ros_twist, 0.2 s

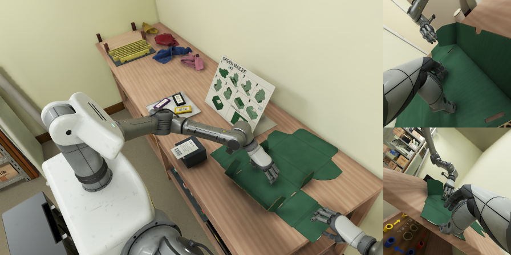R 608 -289 31, 5 60 -80, 6 79 61, 45, tips 13 20 134, 25 81 135, 6 81 135, -11 82 131. L 642 15 17, 18 -1 -98, -2 100 -1, 79, tips 11 -6 133, 25 -105 134, 7 -96 135, -11 -97 131. Base. Camera 47 -455 1016, 37 64 -68, 79 -60 -13

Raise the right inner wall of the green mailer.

right_twist: {linear: {x: 0.001, y: 0.037, z: 0.000}, angular: {x: 0.00, y: 0.00, z: 0.00}}
right_gripper: {position: 0.045}
right_thumb: {thumb_x: 0.000, thumb_y: 0.000, thumb_z: 0.000}
right_index: {index_x: 0.000, index_y: 0.000, index_z: 0.000}
right_middle: {middle_x: 0.000, middle_y: 0.000, middle_z: 0.000}
right_ring: {ring_x: 0.000, ring_y: 0.000, ring_z: 0.000}
left_twist: {linear: {x: 0.000, y: 0.000, z: 0.000}, angular: {x: 0.00, y: 0.00, z: 0.00}}
left_gripper: {position: 0.063}
left_thumb: {thumb_x: 0.000, thumb_y: 0.000, thumb_z: 0.000}
left_index: {index_x: 0.000, index_y: 0.000, index_z: 0.000}
left_middle: {middle_x: 0.000, middle_y: 0.000, middle_z: 0.000}
left_ring: {ring_x: 0.000, ring_y: 0.000, ring_z: 0.000}
cmd_vel: {linear: {x: 0.000, y: 0.000}, angular: {z: 0.00}}
